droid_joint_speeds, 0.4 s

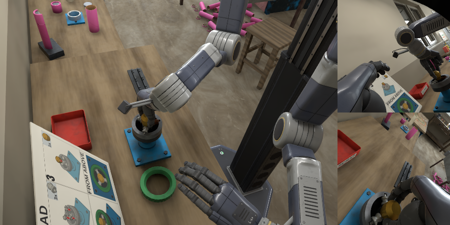R joints -53 36 16 61 -42 -115 116, 428 -6 136, 0 0 -100, 7 -100 0, 31, tips 15 24 124, 24 69 125, 6 69 125, -10 40 66, -21 39 60. L joints 41 12 17 75 80 -115 -87, 387 281 205, 32 -69 -65, -44 51 -74, 96, tips 15 26 114, 21 -121 115, 4 -121 116, -13 -121 112, -29 -118 92. Torso joints 728. Base. Camera 578 496 761, -26 -61 -75, -94 33 6

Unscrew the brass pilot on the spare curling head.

[0.03, -0.51, -0.34, 0.70, 0.04, 0.47, -1.12, 0.85, 0.003, 0.016, -0.004, -0.002, -0.010, -0.002, 0.000, -0.010, -0.005, 0.000, 0.000, -0.009, 0.001, 0.000, -0.006, 0.00, 0.00, 0.00, 0.01, 0.00, 0.00, 0.00, 0.00, 0.000, 0.000, 0.000, 0.000, 0.000, 0.000, 0.000, 0.000, 0.000, 0.000, 0.000, 0.000, 0.000, 0.000, 0.000, 0.000, 0.000, 0.000, 0.000]
